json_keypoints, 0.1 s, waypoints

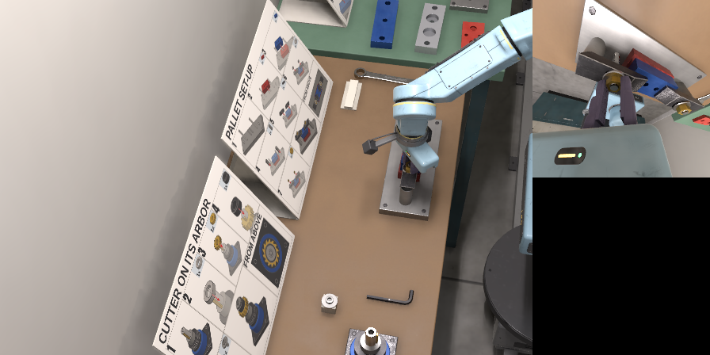R 467 209 109, 0 0 -100, 64 -77 0, 18. Base. Camera 419 1350 1617, 19 -56 -81, -97 -22 -7
{"arm": {"points": [466.7, 208.7, 228.6, 454.5, 223.3, 108.6, 478.9, 194.1, 108.7]}, "base": [0.0, 0.0, 0.000]}

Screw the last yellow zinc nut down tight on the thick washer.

{"arm": {"points": [464.7, 207.8, 230.6, 459.2, 216.1, 110.6, 470.1, 199.3, 110.6]}, "base": [0.0, 0.5, 0.000]}
